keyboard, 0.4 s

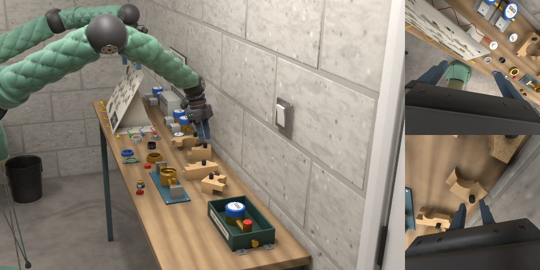R 10 679 1789, 20 97 -14, 55 0 84, 31. L -304 453 2080, 0 100 0, 60 0 -80, 110. Camera 764, 0 35 94, 100 0 0

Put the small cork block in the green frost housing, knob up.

R> f20 x1
